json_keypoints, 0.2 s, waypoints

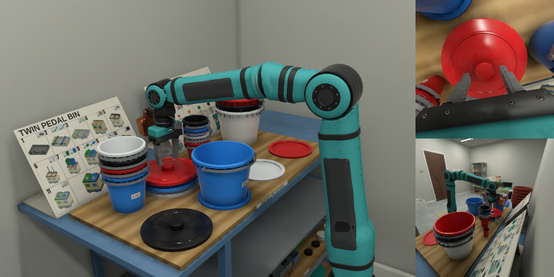R 688 46 114, 0 0 -100, 13 99 0, 62. Camera -248 1043 722, 56 -74 -37, -80 -59 -4
{"arm": {"points": [687.2, 45.5, 233.9, 682.2, 5.2, 113.8, 692.9, 86.6, 114.1]}}

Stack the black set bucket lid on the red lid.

{"arm": {"points": [664.1, 69.1, 279.8, 658.9, 28.8, 159.7, 669.7, 110.2, 160.0]}}
